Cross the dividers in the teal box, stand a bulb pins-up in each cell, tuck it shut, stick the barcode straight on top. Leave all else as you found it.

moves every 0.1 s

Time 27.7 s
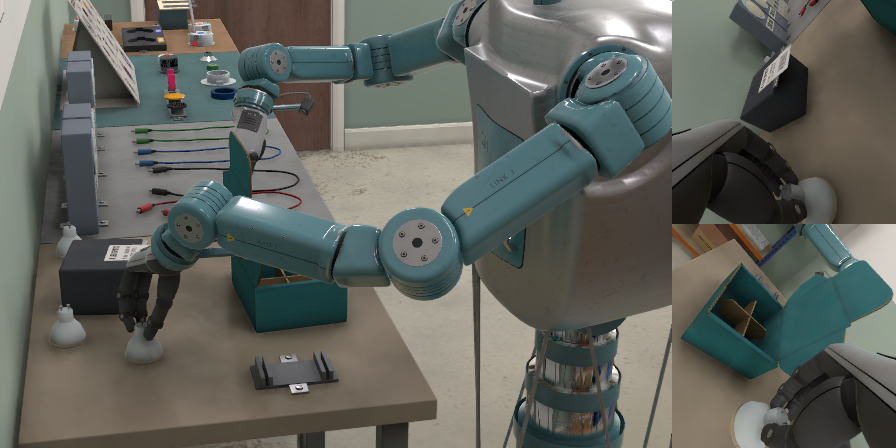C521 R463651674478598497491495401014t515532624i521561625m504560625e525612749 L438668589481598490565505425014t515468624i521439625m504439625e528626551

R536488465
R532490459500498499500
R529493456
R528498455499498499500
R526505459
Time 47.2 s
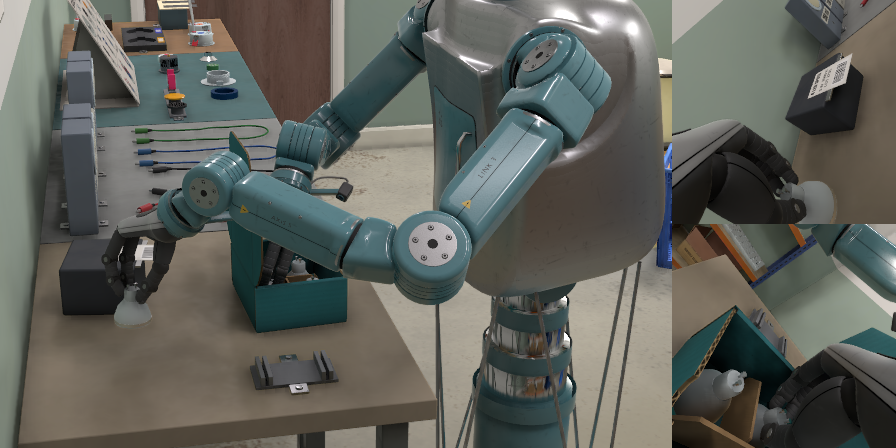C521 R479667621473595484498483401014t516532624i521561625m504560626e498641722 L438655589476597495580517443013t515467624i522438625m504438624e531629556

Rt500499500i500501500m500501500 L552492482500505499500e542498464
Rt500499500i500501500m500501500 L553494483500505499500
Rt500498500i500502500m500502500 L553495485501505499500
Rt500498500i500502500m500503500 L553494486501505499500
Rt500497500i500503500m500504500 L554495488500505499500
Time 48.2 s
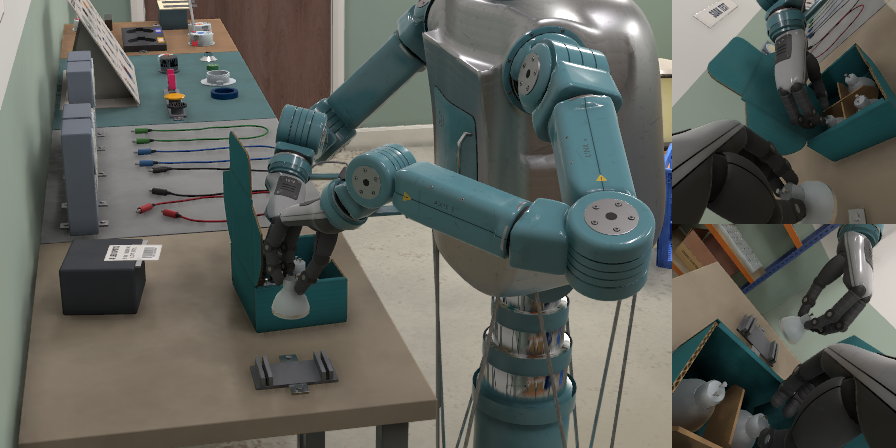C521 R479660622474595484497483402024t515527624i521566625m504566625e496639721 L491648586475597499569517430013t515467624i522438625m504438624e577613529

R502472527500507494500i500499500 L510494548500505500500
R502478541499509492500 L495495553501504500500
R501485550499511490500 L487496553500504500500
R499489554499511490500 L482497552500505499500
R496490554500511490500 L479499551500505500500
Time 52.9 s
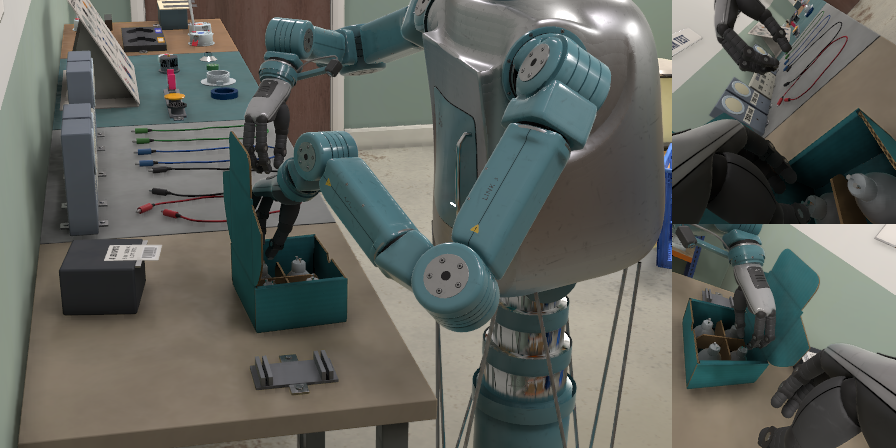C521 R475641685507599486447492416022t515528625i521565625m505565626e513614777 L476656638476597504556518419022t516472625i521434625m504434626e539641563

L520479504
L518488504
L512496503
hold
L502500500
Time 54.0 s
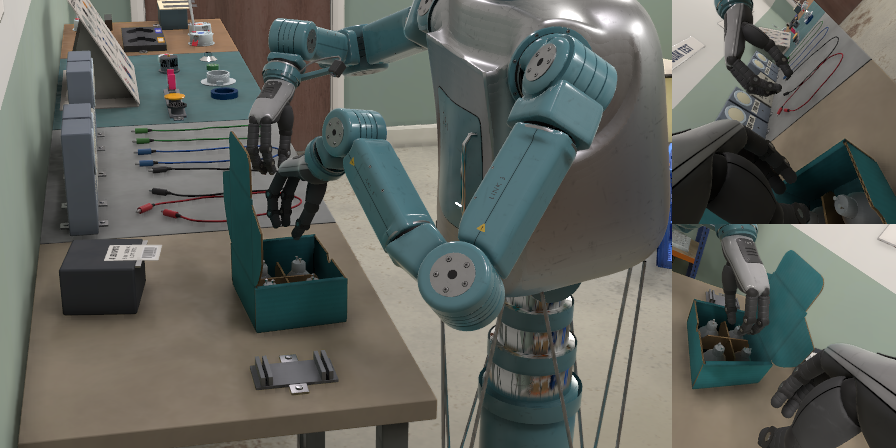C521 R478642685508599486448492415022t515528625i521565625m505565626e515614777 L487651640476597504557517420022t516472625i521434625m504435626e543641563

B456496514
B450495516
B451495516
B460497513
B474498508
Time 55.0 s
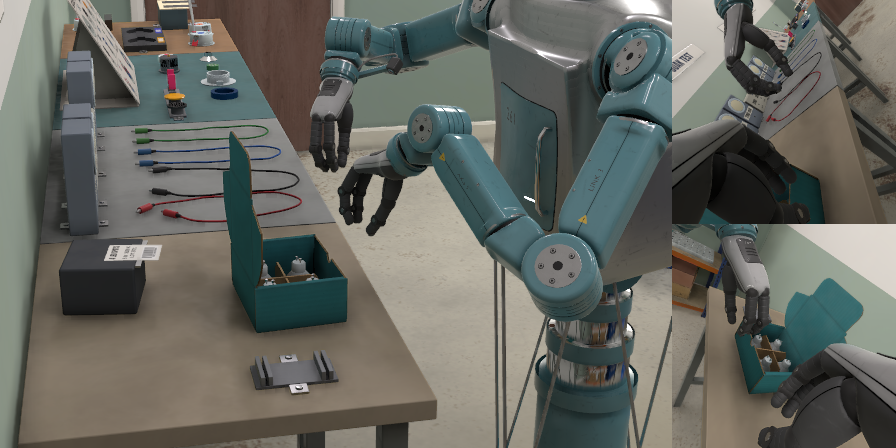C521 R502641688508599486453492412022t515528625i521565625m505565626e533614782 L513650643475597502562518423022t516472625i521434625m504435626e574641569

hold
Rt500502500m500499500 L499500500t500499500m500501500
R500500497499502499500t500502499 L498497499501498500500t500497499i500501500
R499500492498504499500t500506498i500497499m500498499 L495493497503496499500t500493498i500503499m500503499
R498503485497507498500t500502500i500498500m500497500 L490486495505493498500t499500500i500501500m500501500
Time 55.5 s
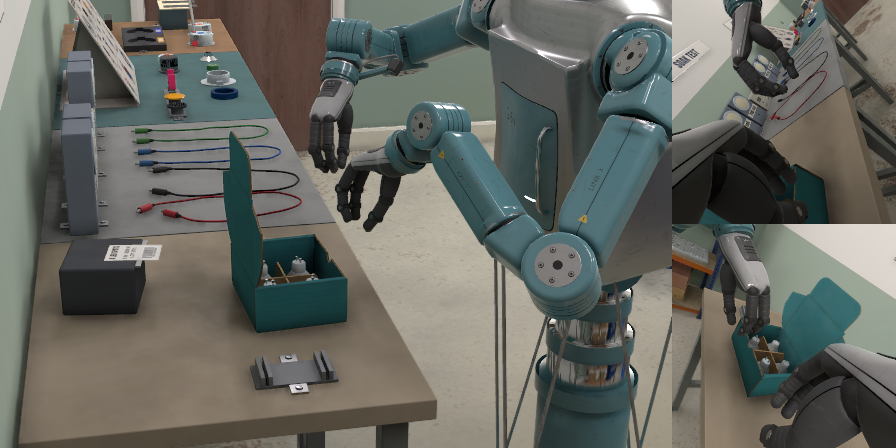C521 R502642687509598485450491414019t516531624i521564625m505564625e533615781 L512649642476597504564519425018t516469624i521435625m504436625e574641570

R498505479496510496500t500502500i500499500m500499500 L484481493507489497500
R498508474494513495500t500505499i499498499m500498499 L480476491509486497500m500499500
R497509471493515495500t500499500i500499500m500499500 L479475490510485497500
R497510469493515495500t500502500i500499500m500499500 L479473490510485497500
R497510469493515495500t500505499i500497500m500498500 L480473490510485496500
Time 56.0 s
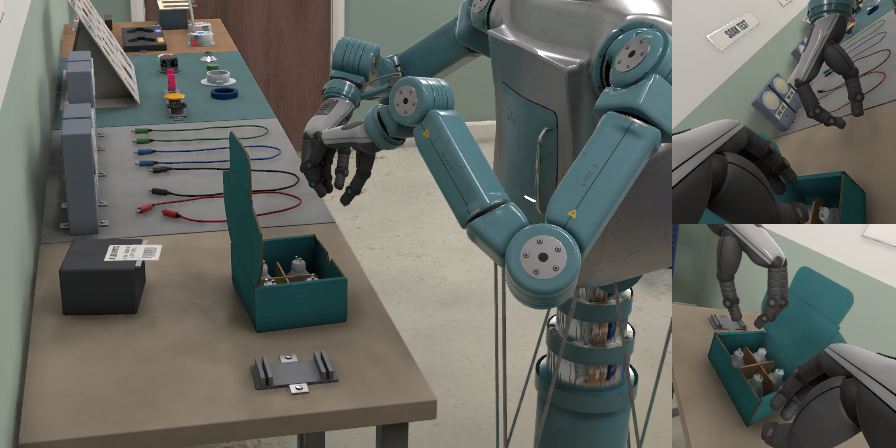C521 R500646671512595471429488431013t516534624i521562625m505562625e530628769 L501635638480597515582525449020t515471624i521435625m504436625e568638572

R498510470493515495500t501511496i500493498m500496498 L480473490510485496500
R498509470493515495500t499497501i500500501m499500500 L481472491510485497500
R498509470494515495500t499493502 L482471491510485497500
R498509470494516495500 L482472490510485496500
R498509469493516495500 L481472490510485496500
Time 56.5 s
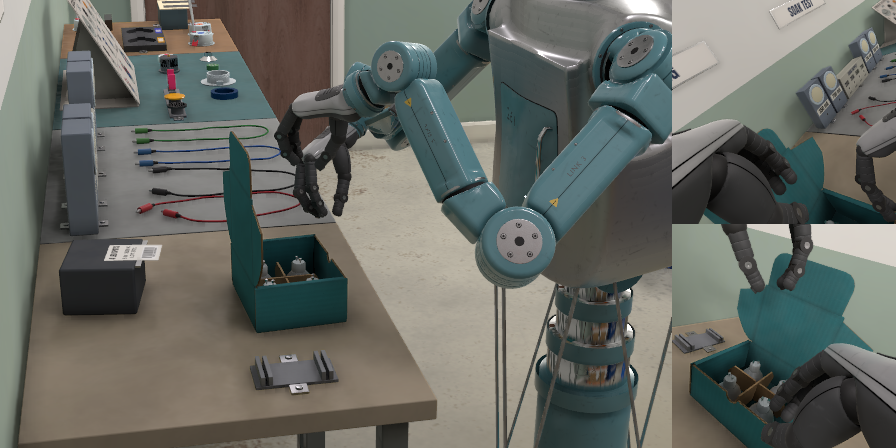C521 R499651654511589456412489455014t515533624i521561626m504561625e532642752 L492621633481594528594525478020t515471624i521435625m504436625e559634576

R498510470493515495500 L480473490510484497500
R498510473494513495500 L478475490509484497500
R498510477495512496500 L476478489509485497500e485483503
R499509484496509497500 L474482487510485497500e488481497
R500507492497506499500 L473487486510485497500e490484498
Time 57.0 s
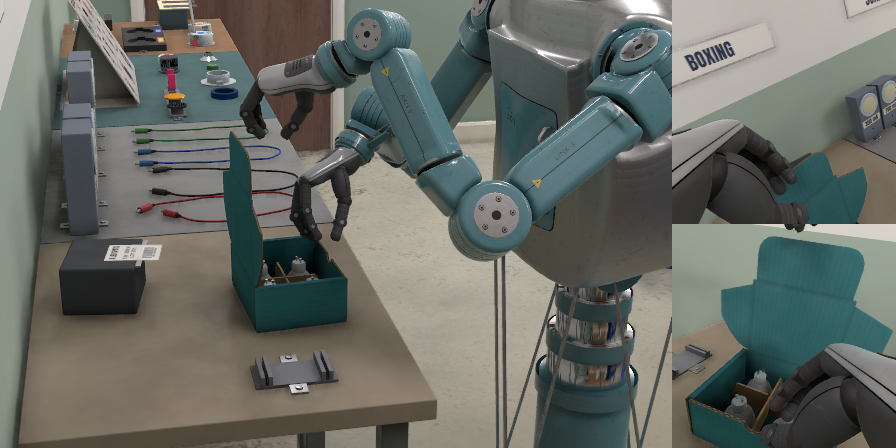C521 R498655642508584446403493475015t515532625i521561626m504561625e537650737 L479609627478590539598520509020t515471624i521435625m504436625e551626579

R500504497 L473493487509486497500e492487498
L474498489508487497500e494488497
L482502491506490498500e497494497
L490504495504494499500
L496504498
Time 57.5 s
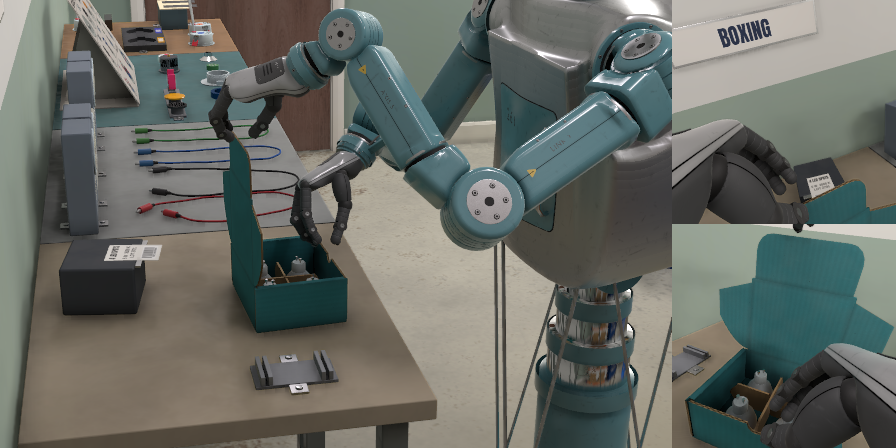C521 R498656642507584445403492476015t515532625i521561626m504561625e538651737 L470608623475586544595514527020t515471624i521435625m504436625e549621578

hold
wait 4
R499500501
hold
hold
hold
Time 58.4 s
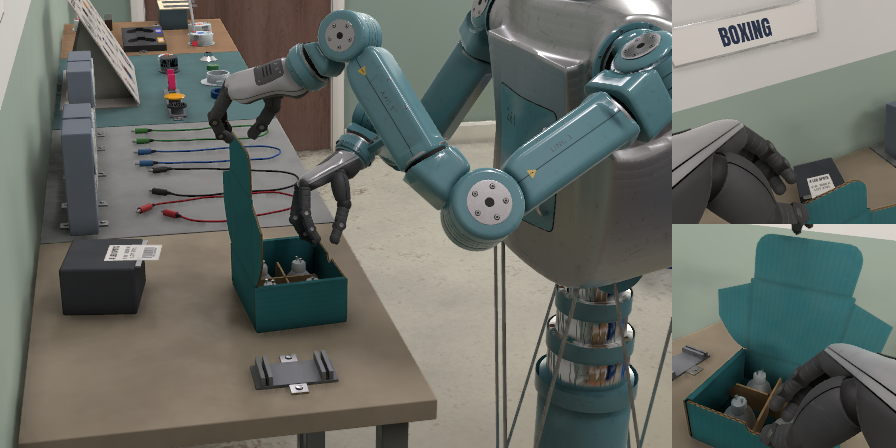C521 R498656642507584445403492476015t515532625i521561626m504561625e538651737 L469609623475586544595514528020t515471624i521435625m504436625e549621578

R500504500 L500504501
R500507500 L500508501
R500511501 L500513500500499500500
R500513501500499500500t500504500i500496500m500498500 L501515500t500497500i500502500m500502500
R500513501t500506500i500494500m500495500 L501514500t500495500i500504500m500505500
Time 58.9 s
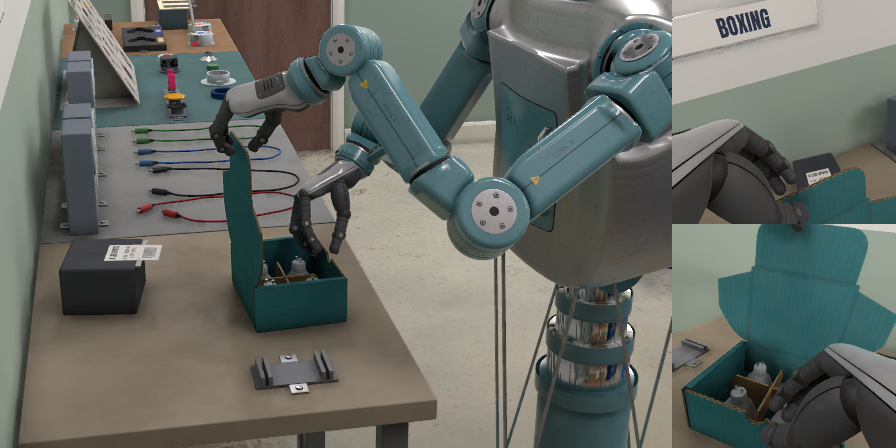C521 R498661642507584446403492475012t515533625i521560626m504560625e540652738 L469614623474586544595514529018t515470624i521436625m504436625e551624578

R500509500t500506500i500494500 L500509500t500495500
R500504500t500506499i500493499m500495500 Lt500495500i500504500m500505500
Rt500505499i500494499m500495500 L500502499t500495500i500504500m500505500
R500500500t500500499m500495500 Lt500495500i500504500m500505500
Rt500501500i500499500m501500500 L500500500t500495500i500505500m500505500
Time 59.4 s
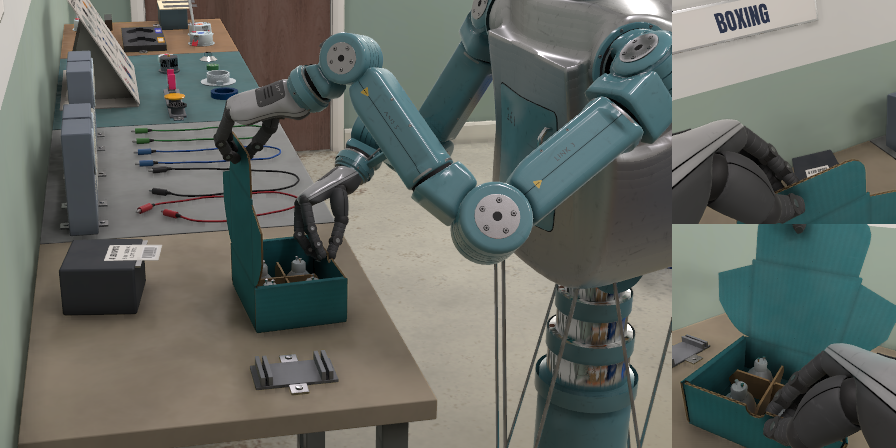C521 R498662642507584446403492475001t515537624i521553626m504553625e541652739 L469616623474586544595514529004t515462625i521442625m504444625e552626578

Rt501510497i499494498m501499499 L500500501500500502500t500495500i500505500m500505500
Rt502520492i499488494m501496497 L502500501499500505500t500495500i500505500m500505500
R500501500t503526488i498484492m500493496 L504501501497500510500t500500499m500500499
Rt503524489i498484492 L505502502496500513500t501489496i499506498m501503498
R500501500i499483492m500493496 L505503502495500516500t502479491i499511494m501506496
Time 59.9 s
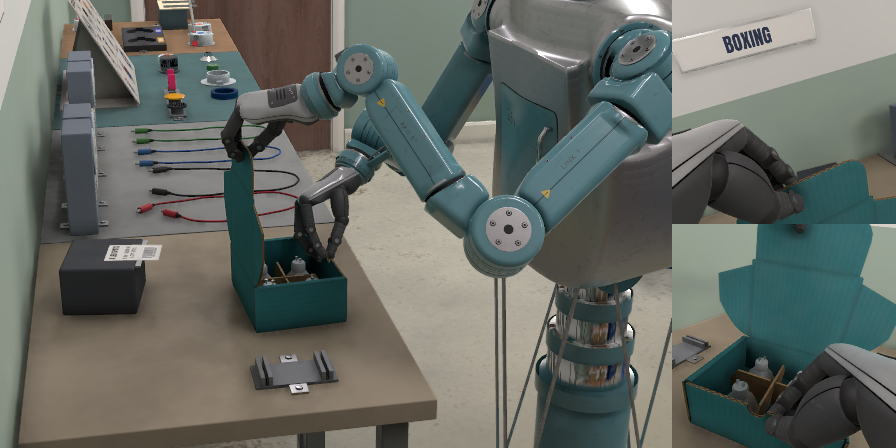C521 R498663642507584445403492475000t515540624i519552625m504553624e541652739 L471616624461583540591530528000t515460624i521446626m504447625e556630577

L505503502495500518500t503472488i498516492m501509496
Rm501493497 L506503502494500518500t503474488
L507503502494500518500t502476489
L509504502495500518500i502518492m500509495
L511505503495500518500
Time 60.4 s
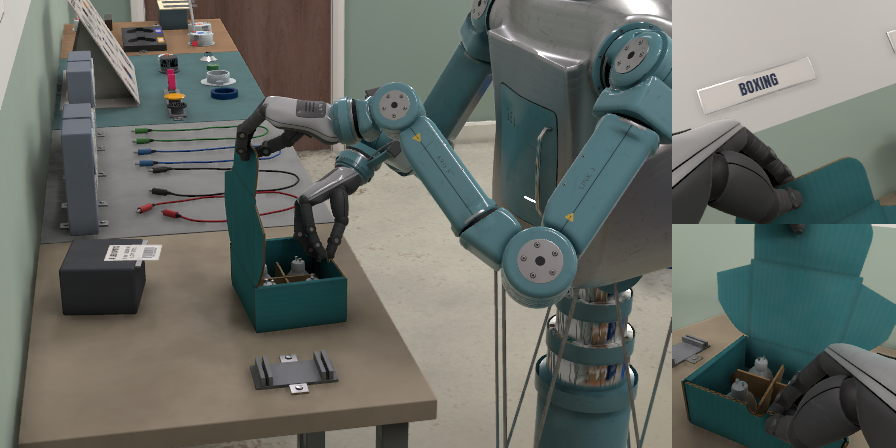C521 R498663642507584445403492475000t515541623i520552625m504553625e541652739 L474617624436569533577560523000t516458624i522444626m504447625e567640575

L512506504495500518500
L513505505495500517500t499477489i495517492m500508496
L515507505495500514500
L515509505496500511500e527513504
L515512505497500509500t497477489i494519491
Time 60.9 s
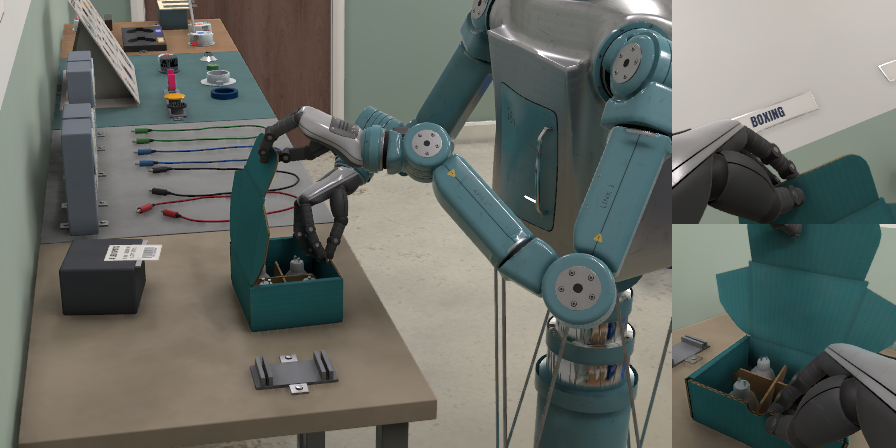C521 R498663642507584446403492476000t515541623i520553625m504553625e541652739 L481619627420553527558579518000t519457624i525443626m503447625e582650578

L515515505498500506500t498483493i495516493m501506497
Rt502522490 L512518504t499495498i499505498m501503499
R500501500 L507521502500500499500t501502501i502500500m500501500
R500501500500500499500 L504523501500500497500t501503501i501500500m500500499
L502524501501500496500t500505501i501500500m500501499
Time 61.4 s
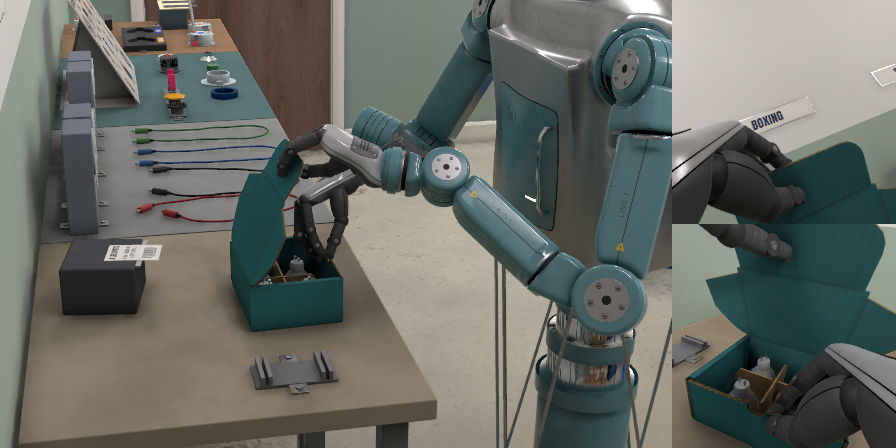C521 R498663642507584445403492476000t515541623i520553625m504553625e541652739 L486626628418550527555582517000t519457624i525440627m503444626e593654581

L502520501501500496500t499504500i501500499m500499499
L502517501501500496500t499507500i501496499m500494499
L501517500t498512500i499490498m500488499
Rt501517493i500486494m500494497 L500517500t497511501i498490499m501487499
R500500500t500506498i500495498m500498499 L498515500i495492499m501492500
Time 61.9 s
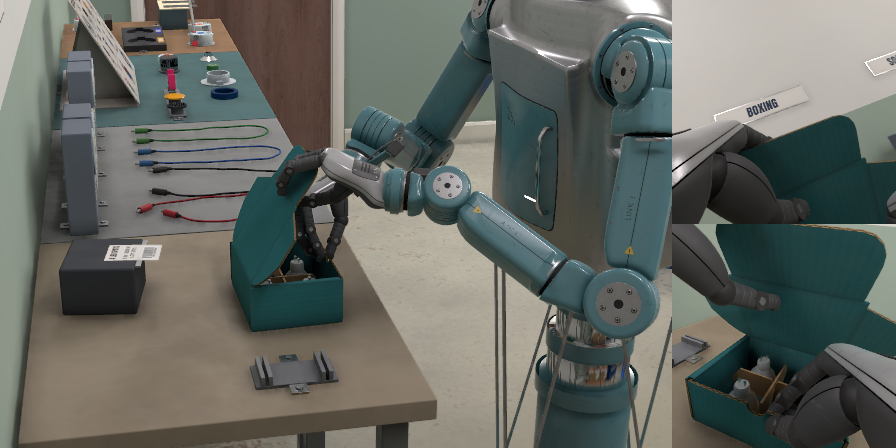C521 R498663642507584445403493476000t515541623i520553625m504553625e541652739 L487635629420553528559579517020t517469624i525432625m503434625e597656583

Rt500499500i500501500m500501500 L497512499t498504500m501499500
R500500500t500499500i500501500m500501500 L497508499i496499500m500502501
Rt500498500i500502500m500502500 L498505499i497501500
Rt500498500i500502500m500502500 Li498503500
Rt500495500i500506500m500506500 Lm500501500
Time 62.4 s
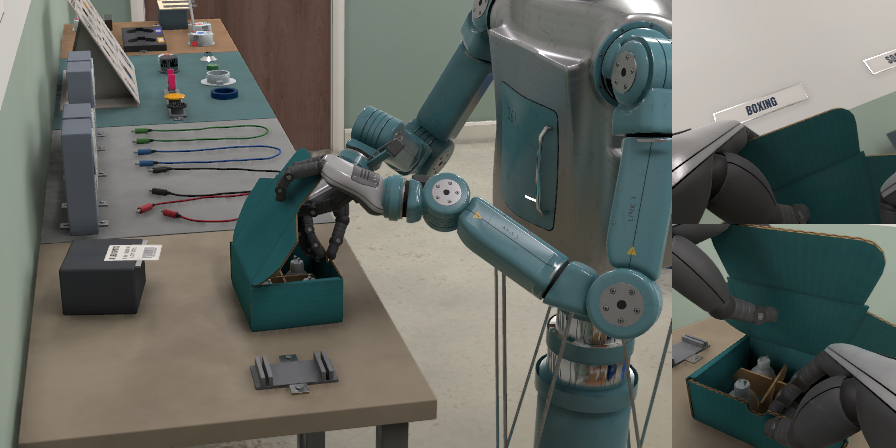C521 R498663642508584446403493476004t515538624i520556626m504556625e541652739 L487637629420553528559579517026t516472624i519429625m504433626e599656585

Li499504500
Rt500496500i501504499 Li500503501
Rt500502501i501496500m500497501 L497503499
R498500499500502500500t500504501i501495500m500496500 L496501499500500501500i501502501
R497500499500503500500i501496500m500495500 L495499498500501502500i501502500
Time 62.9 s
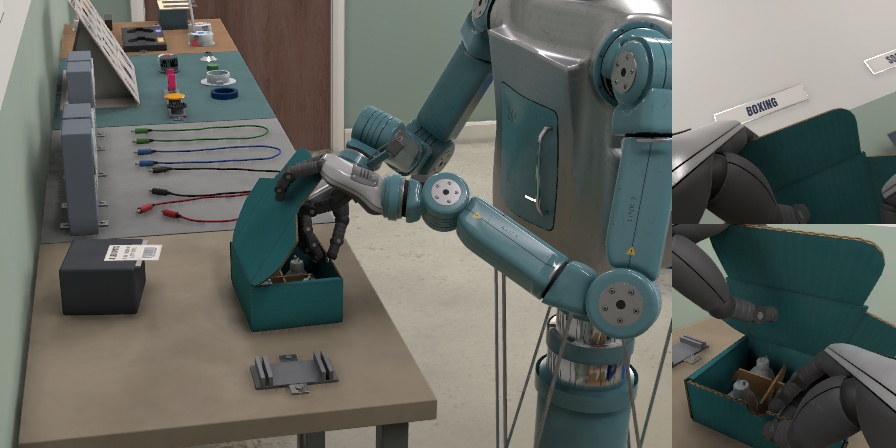C521 R498663642507584445403493477006t515536625i521557626m504558626e541652739 L487637629419552527558580517024t516472624i519432626m504434625e598657585

Rt501506500i500494500m500494500 L494496498500502503500
R499500500500501500500i500495500m500495500 L493494498499502504500
Rt500501500i500495500m500495500 L493493498499502504500i501501500
Rt501509497i500497498m500499499 L494493498499501505500
Rt502519493i499491496m500496497 L492492497499501506500
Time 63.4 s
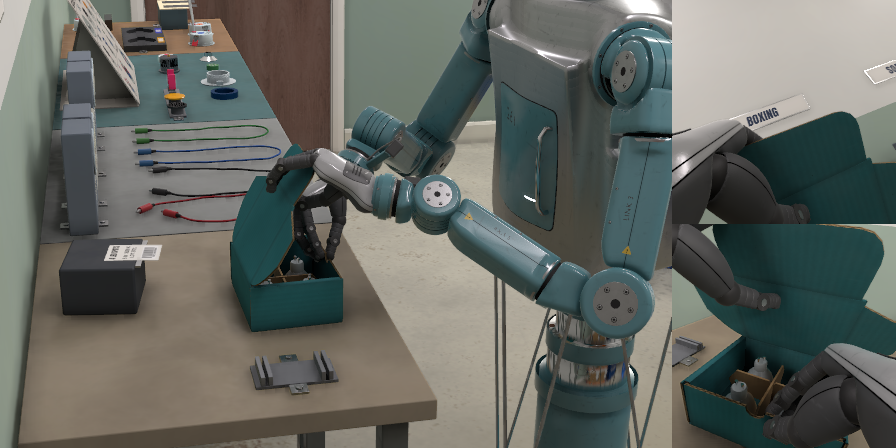C521 R497663642506584445403493479000t515538625i521553626m504553626e542653738 L483634628417547529552584514024t516472624i521434626m504434625e596656584

Rt503528487i499486492m500494495 L490492497499501507500i501500499
Rm501492495 L488491497498500508500
R500501500t503526488i498484492m501491495 L487492497498500508500
Rt503525489 L486493496498500507500i500499500
L485494496499500506500t500496499i500501500m500501499
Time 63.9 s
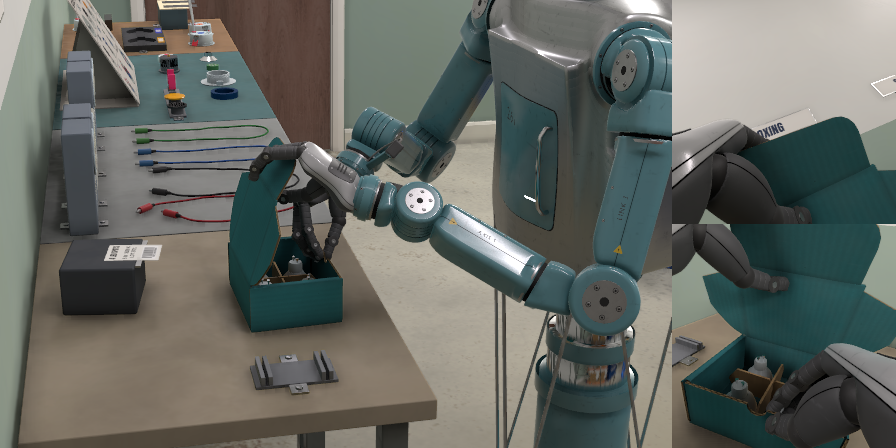C521 R497663642506583445403493479000t515541624i522553625m505554625e542653738 L477629626412538528542590511027t515475624i521433625m504434625e593657588

L485495496499500506500t500492498i499503499m500503499
L485496496499500506500
L487497496499499504500t499490498i500503500
L489498497499499503500
Lt499491499
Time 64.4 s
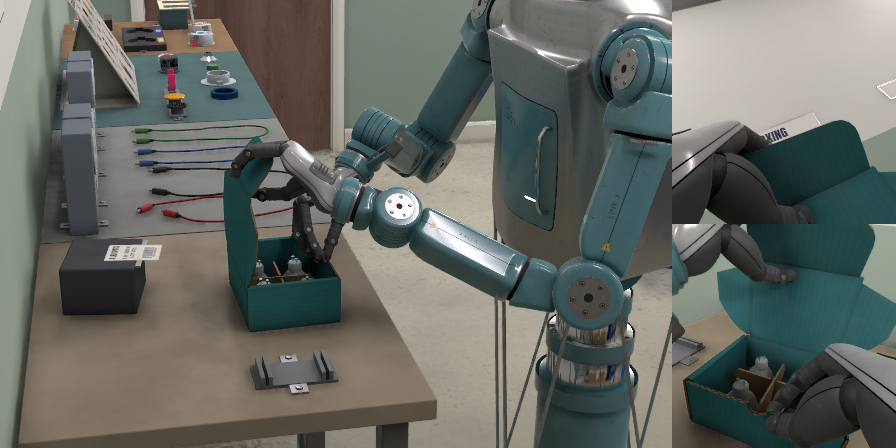C521 R497663642506584445403493479000t515542624i521554625m505554625e542653738 L470627624409532527536593510023t516474624i521435625m504436624e588657593

Lt499491498i500503499
Lt499490498i500504499m500501500
Lt499489498i500504499m500502500
hold
Lt499492498
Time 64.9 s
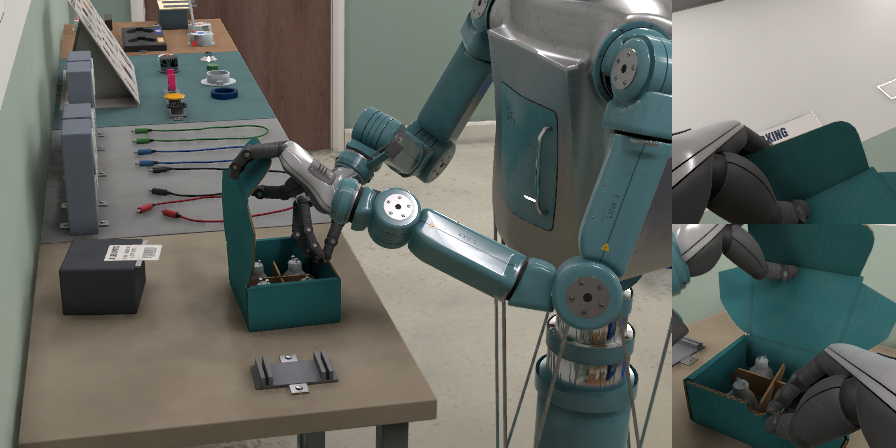C521 R497663642506583445403493479000t515542624i521554625m505554625e542653738 L470628624409532527536593510016t517469624i521437624m504438624e588657593

Lt499495499i500501500
L499499500t499497499
L499499500500500500500t498499500i500499501
L500498500501500497500t498499500m500499501
L501497501502500493500t498500500i500499501e493491475
L501496501503500490500
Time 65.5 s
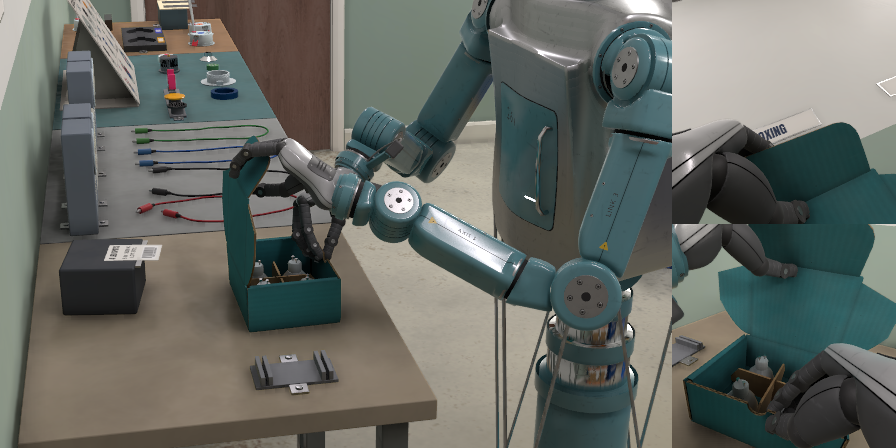C521 R497663642506583445403493479000t515542624i521554625m505554625e542653738 L470627624411537528541591511018t516470624i521436625m504438625e586655588

L502496501504500487500
L503495501504500486500t499499500
L504493502503500486500t500499500
L505491502503500487500t500495499i500502499m500501499
L506488502503500489500t501492498i500505499m500503499
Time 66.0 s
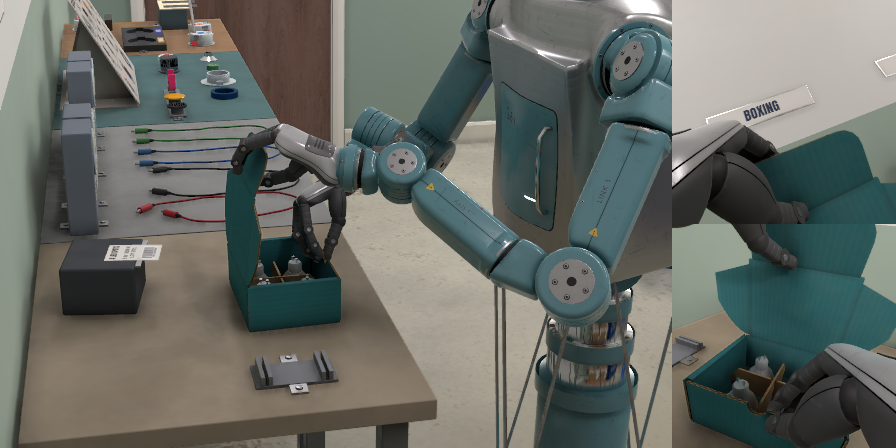C521 R497663642506583445403493479000t515542624i521554625m505554625e542653738 L472625625421553530559579516018t515470624i521436625m504437625e578646574

L506487501502500491500t500500501i500500501m500501500
L504491501501500494500t500498501i500503501m500504501
Lt499499501i500503501m500504501
Lt500495500i500506500m500505500
R500500500 Lt500494500i500507500m500506500
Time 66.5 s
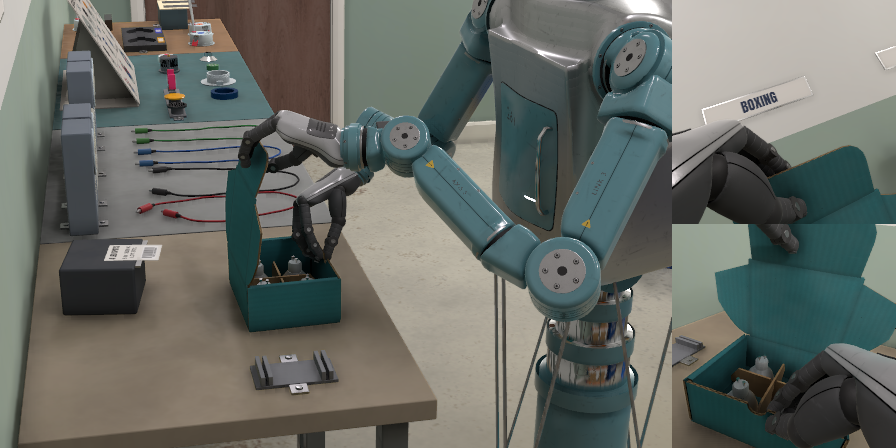C521 R497663642506584445403493479000t515542624i521554625m505554625e542653738 L474621626427561532568571518009t515466625i521441626m504443626e575643572

Lt500494500i500507500m500506500
Lt500494500i500507500m500505500
Lt501491496i499507497m500502498
Lt502480491i498513493m501504496
Lt504470485i498518490m501506495
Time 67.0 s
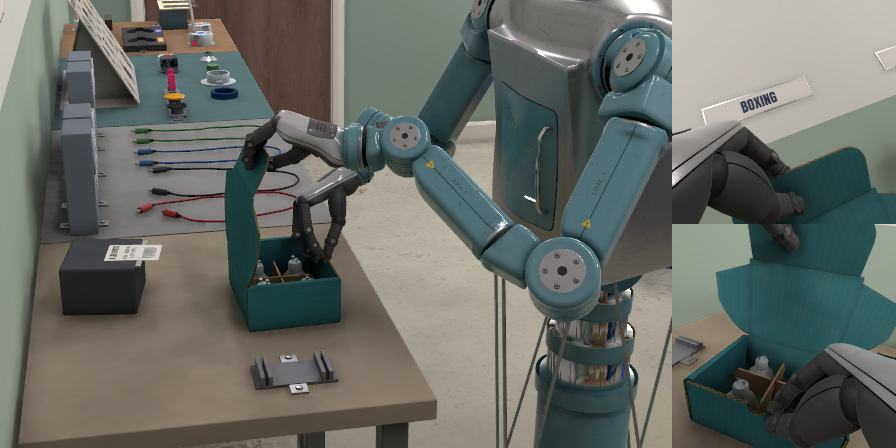C521 R497663642506583445403493479000t515542624i521554625m505554625e542653738 L474621626428561532568571518000t515462624i521447626m504448624e575643572

Lt503472487
Lt503474488m500507497
hold
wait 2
L501500500500500501500
L501500500499500503500
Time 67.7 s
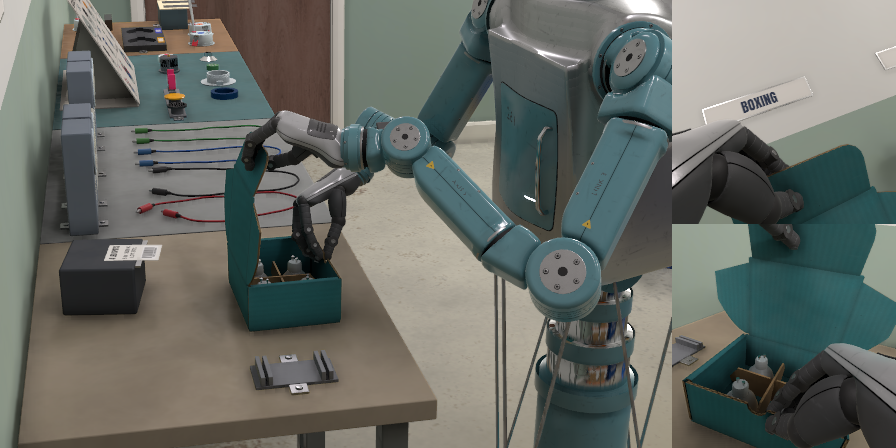C521 R497663642506584445403493479000t515542624i521553625m505554625e542653738 L474621626427561532567572518000t516460624i521447625m504449624e575643572

L502501500498500507500
L503502500497500511500
L504504500497500513500
L505505500496500515500
L505505501496500515500
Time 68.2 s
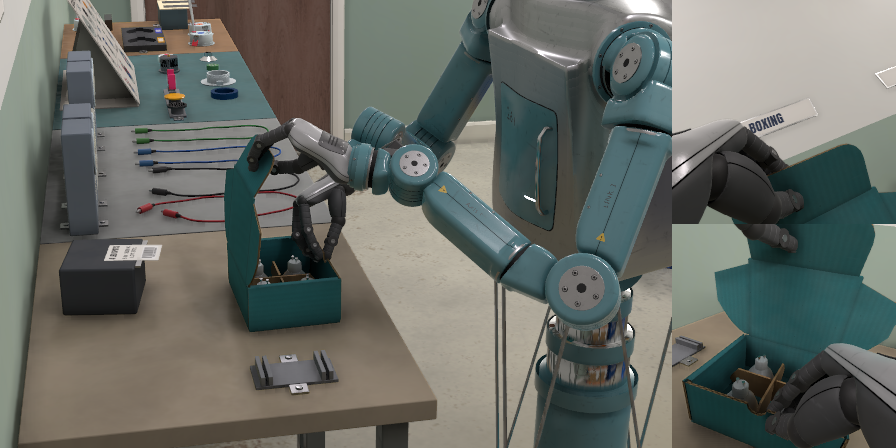C521 R497663642506583445403493479000t515542624i521554625m505554625e542653738 L476622626416546528551585514000t516460624i521446625m504449624e583649577

L505506501497500513500
L505507501498500510500
L505510501498500507500
L505511501
L504513500t501478490i499517492
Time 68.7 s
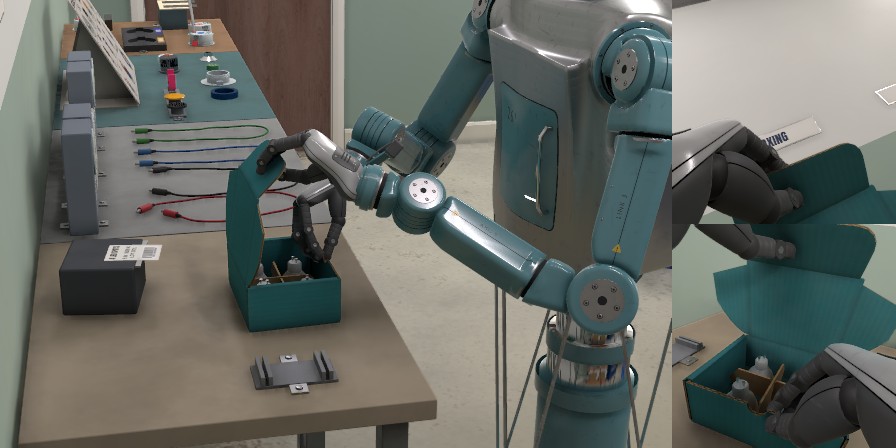C521 R497663642506584445403493479000t515542624i521554625m505554625e542653738 L479625627410535528539592511000t516458623i521445626m504447624e592656587

L502513500t500491497i499509497m500504499
L500513501t500501501i499501500m500501500
L500512503t499502500i496499500m500500499
L502513502t499503500i499498500m500500499
L503513502500500498500i499498500m500500499
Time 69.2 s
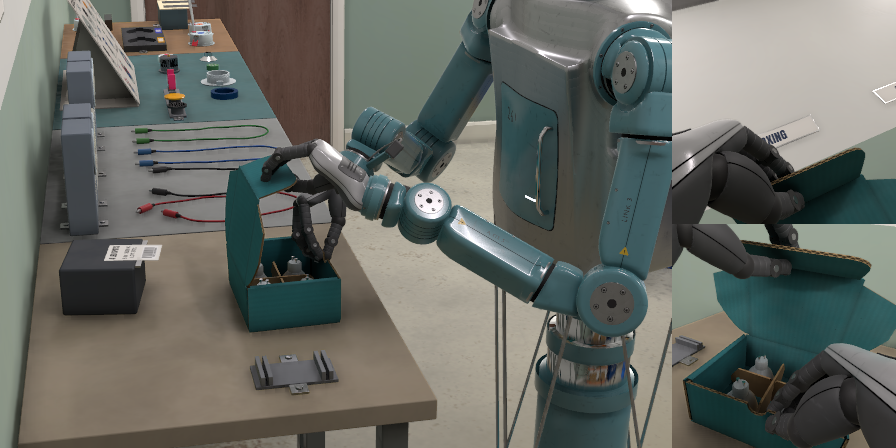C521 R497663642506584445403493479000t515542624i521554625m505554625e542653738 L481629627410535527538592511003t516461624i522443626m503443625e596658591

L503513502501500496500t500504500i499496500m500499499
Rt503523490i498482492m500489495 L502513502502500493500t500510500i499490499m501492499
L502514502503500490500t499513501i499486499m501488499e498495483
L502514502503500489500i499486498m501490498e496494481
L502514501503500489500i499490499m501495499e495494483
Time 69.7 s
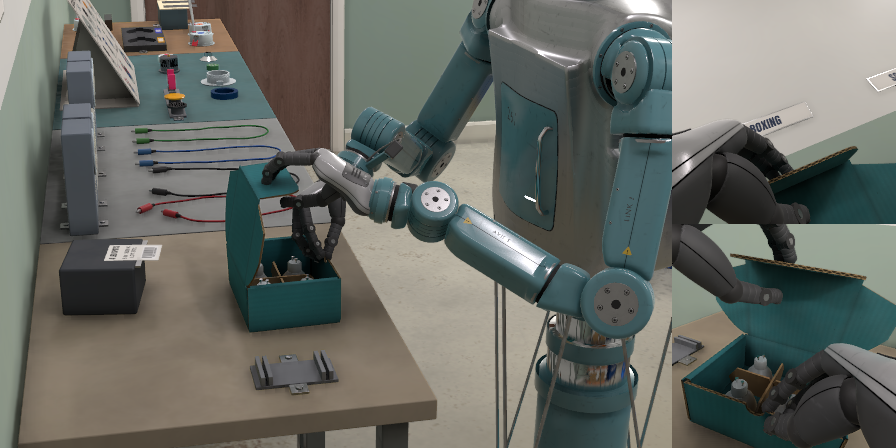C521 R497663642506584445403493479000t516540625i527552625m504553625e542653738 L483633628415544528549586514033t515474625i521427625m504424625e597657586

Rt502526488i493485492m501491495 L501513501503500490500t500503500i499495499m501501499e496494486
L500512501502500492500i499499500m500506500
L499511501501500494500i500503501m499511500
Li501506501m499514499
Rt503526488i492484492 Li501506501m499516499
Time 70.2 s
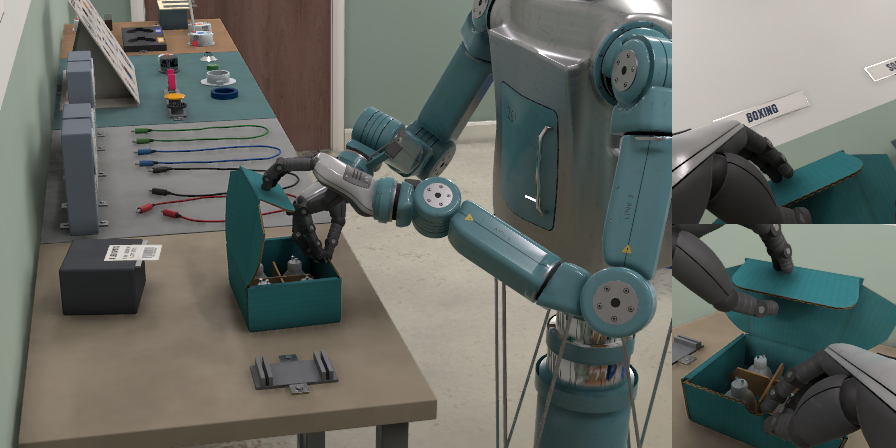C521 R497663642506584446402493479000t516540625i528552625m505553625e542653738 L484636628418549529554583515035t515475624i521428625m505422626e596655582

Lm499517498
Lt500501500i501500500m499512498
Lt501489497i500506498m500505498
Rt505525489i502484493 Lt502478494i499512497m500507498
Lt503473491i499516495m500509497
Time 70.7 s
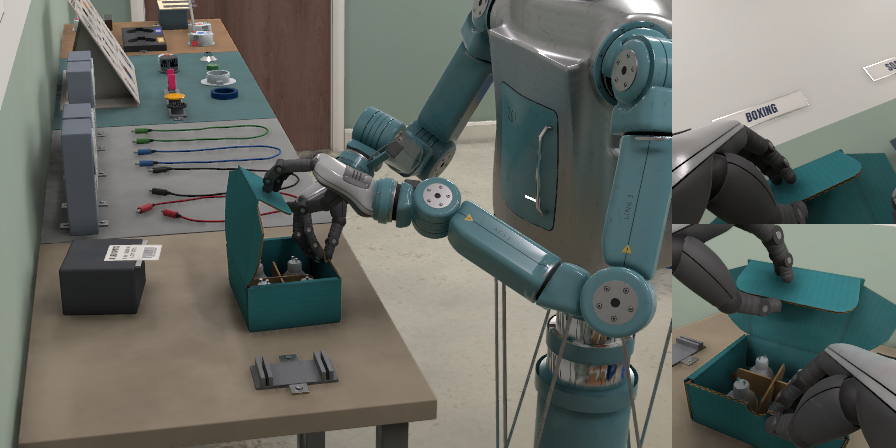C521 R497663642506584445403493478000t515541624i519553625m505554625e542653738 L484636628418549529555582515025t515470623i521435624m505423625e596655582

L498506500501500497500t502480493i499511497
Ri494483492 Lt501490497m500511498
Lt500500501i500498501m500508499
Lt499505502i501495502m500506499
Lt499507503i501494503m499504500
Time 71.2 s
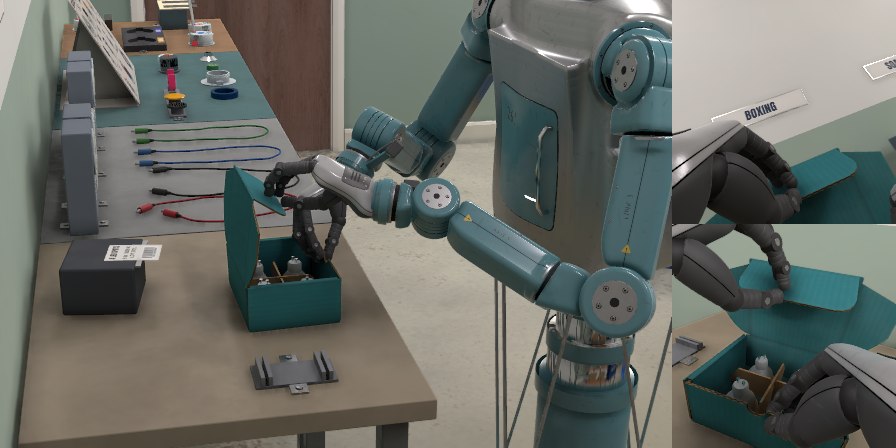C521 R497663642506584445403493479000t516541624i521553625m505553625e542653738 L484637628418550529556582515009t516459620i521441623m505428624e596655582

Lt499509503i500494502m499501500
Lt499516503i500491502m499503501
Li500492501
Rt502513496i499492497m500495498 L499500499t500512502i500492501m500502501
Rt500501500i500499500m500499500 L500496500t500508501i500494500m499500500
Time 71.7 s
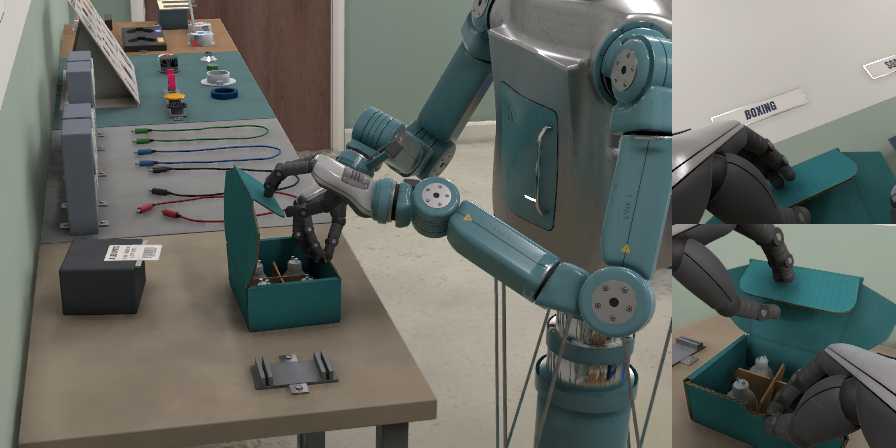C521 R497663642506583445403493478000t515540625i521553625m505554625e542653738 L484636628419550529556581516032t515476624i521430625m504428626e596655582

Rt500499500i500501500m500501500 L500491500i500496500m500499500
Rt500499500i500502500m500502500 L500487500
Rt500498499i500502499m500502499 L499483499501501498500
Rt500498499i500503499m500503499 L498478498502501496500
R500497500t500492499i500507500m500507500 L503477495504501493500
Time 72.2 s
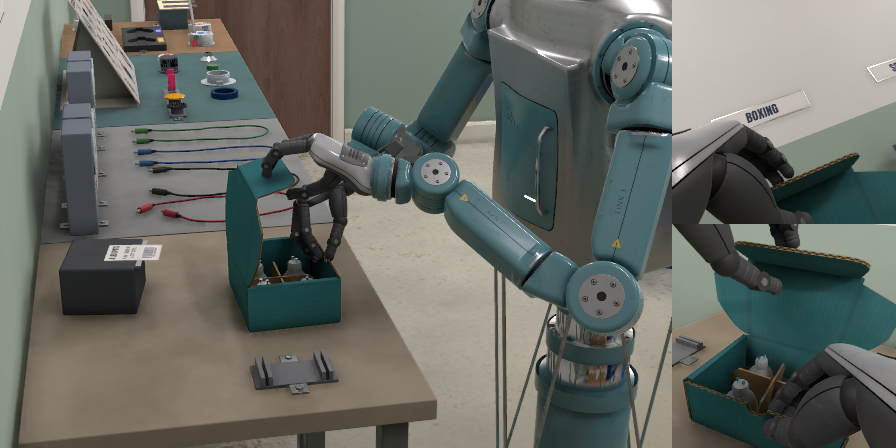C521 R497663642506584445403493479003t515538624i521556625m505556625e542653738 L483629628420552530558579516037t515480625i521427625m504427626e590652577

R500492500t500494500m500506501 L512479492506501490500m500499500
R499487502499500500500t500495501m499505501 L517483486509502488500t500493500i500504501m500506500
R497483506498500499500t500495500i500505500m499504500 L517486480511503488500i500504501e502479467
R489482513495500498500t500496500 L511488474513503488500i500505500
R479483522491500497500 L501489470514503488500t500497499i500504499m500502499
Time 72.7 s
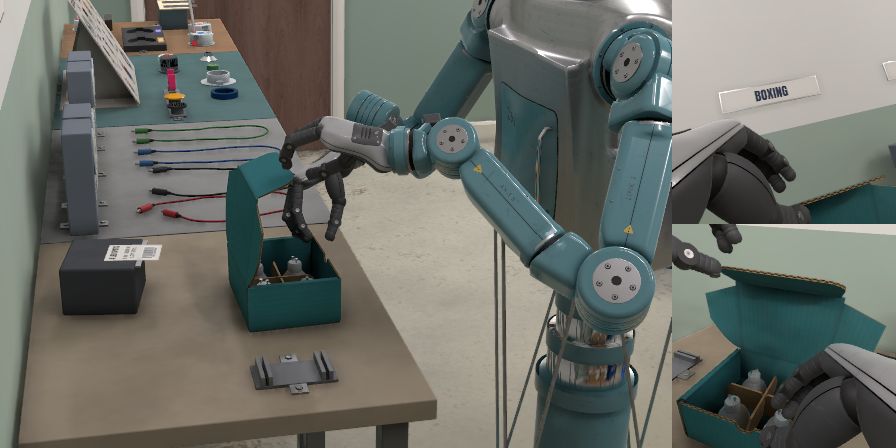C521 R494655646508580441402494479021t515529624i521565625m504564625e539651740 L491620618435561545575560527026t515473625i521432626m504433626e589642562

R470486529488500496500m500501500 L492494468514503489500t501489497i500509497m500504498
R465488532486501496500 L488501467514503489500t500498499i500503499m500502499
R463489533486501495500 L488508466515503489500t501492498i500506499m500504499
R464489535486501495500 L489513468515503489500t501488496i500508498m500505499
R463488533486501495500 L490518470514503489500t501485495i500510497m500505498
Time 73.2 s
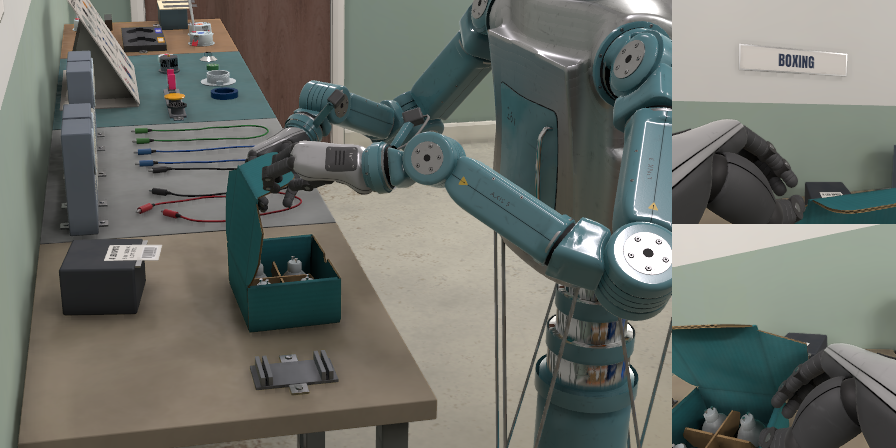C521 R476648662513563423402497481022t515528624i521565625m504565625e538644756 L486623602450558564587536535006t516461621i521442623m504438624e592630550

R462487528486501495500 L490522472514503490500t499508502i500495501m500497501
R461486519486501496500 L490525474515503490500i500491503
R462486508487500497500 L489527476515503489500
R470489499490500497500 L489527480514503489500
R483493493494500498500 L488527486513503490500t500502501
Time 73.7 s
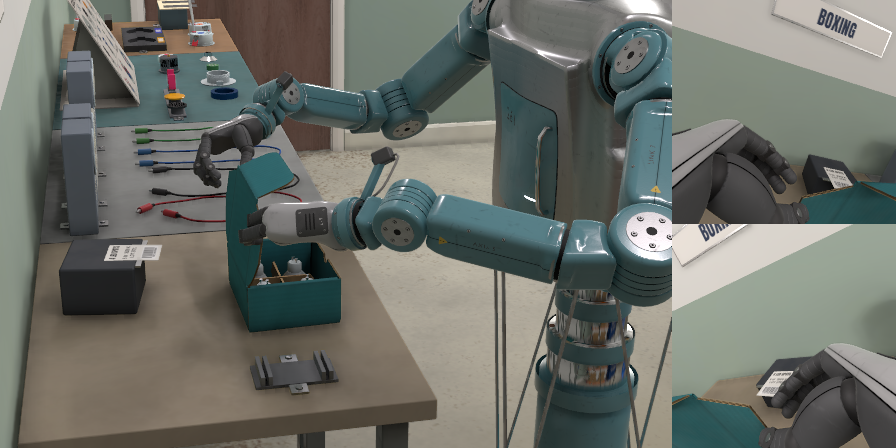C521 R458641668516544412402500482022t515528624i521565625m504565625e531638758 L481635590464548580593509536022t515472624i521435625m504435625e592623545

R494498492497501499500 L490522494510502492500
L494513501507501495500
R500500499 L497505504504501498500
L499502503
hold
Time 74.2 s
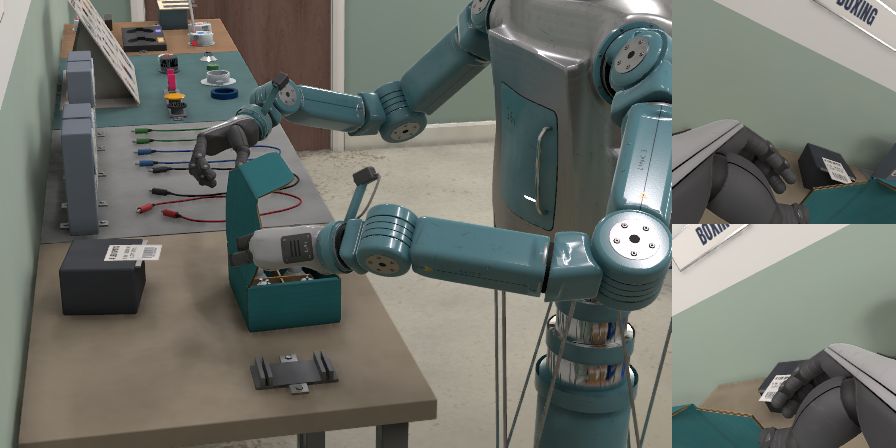C521 R457640666516542411402500483022t515528624i521565625m504565625e530639756 L478640591469542585594500534022t515472625i521435625m504435625e588626548

hold
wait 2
R502501496t500501500i500499500m500499500 L499500505t500499500i500501500m500501500
R504501491t500504500 L498500510
R505501486t500501500 L498500514
R506500484t500504499i500498500m500499500 L498501516t500497500i500503500m500502500
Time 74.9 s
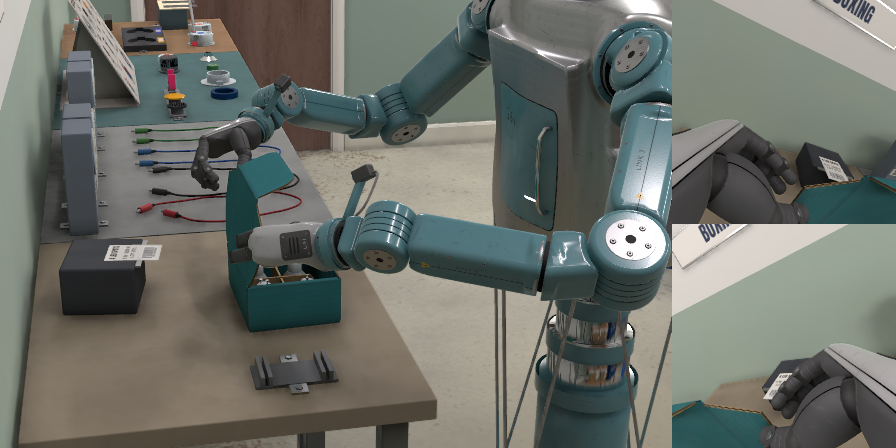C521 R459640664516542411402500483020t515530624i521565625m504564625e530640754 L478640593469542585594500534021t515471625i521436625m504435625e587626548

R505499486t500501500i500499500m500498500 L497500515t500494500i500505500m500504500
R503500489t500504500i500496500m500495500 L497500511i500505500
Ri500496500 L499500506t500495500i500505500m500504500
Rt500504500i500496500m500495500 Lt500495500i500505500m500504500
R500499500t500504500i500496500m500495500 Lt500495500i500505500m500504500
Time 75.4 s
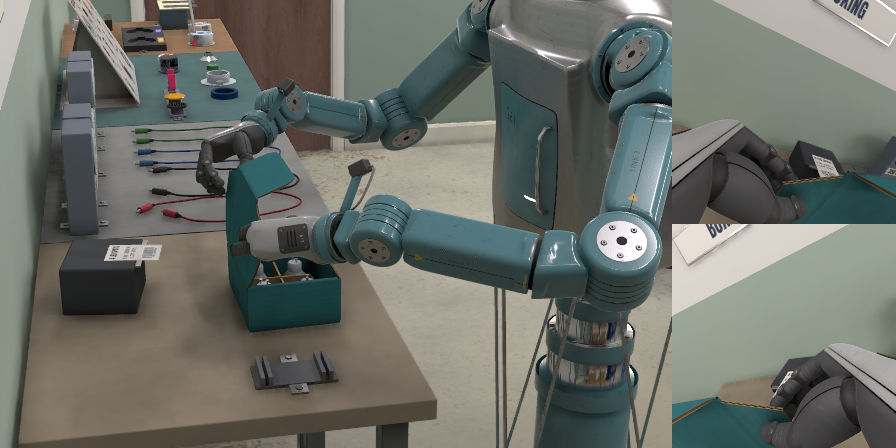C521 R460640658516542411402500483010t515534624i521560625m504559625e530641751 L477640599469542585594500534008t515465625i521442626m504440625e585627550

Rt500504500i500496500m500495500 Lt500495500i500506500m500504500
R500500500t500504500i500496500m500495500 Lt500495500i500506500m500504501
Rt500499500i500495500m500495500 L500500500500499499500t500495499m500502500
R501501500500502499500i500495500m500499500 L500501500500497499500t501490496i500506497m500502498e501497497
R502501500500504499500i500495500m500500499 L501501501500495500500t502481492i499512494m500505497
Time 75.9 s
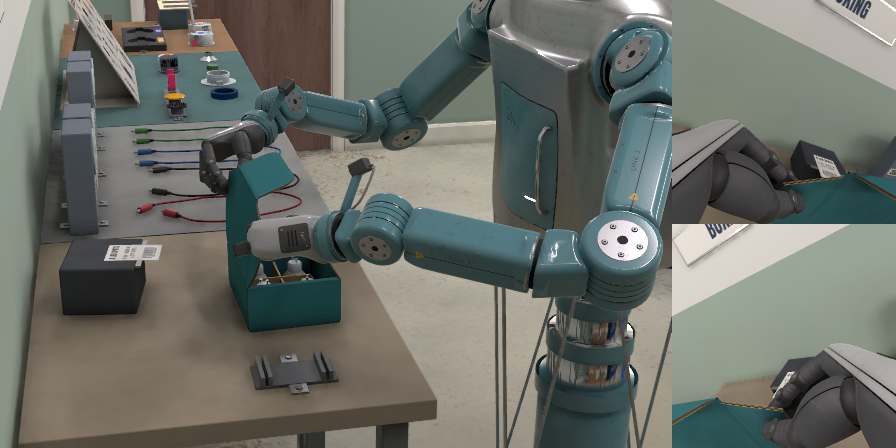C521 R460640658515542411401500484004t515535625i521554625m504554626e530641751 L477640599467542585593500536000t515461625i521448626m504444626e586626549

R503501499500509500500t501509498i500497499m500497499 L502501502500491500500t503474487i498516491m500508495
R504501499500513500500t502518494i499492496m500493497 L503501503500487500500t503475488m500508496
R505501499500517500500t503526490i499487493m501490496 L504501504500484500500t503476489m501509496
R505501498500518500500t503524489i499487493m501489494 L504500504500482500500i493514493
R505501498500519500500t503524490m501488494 L503500504500481501500
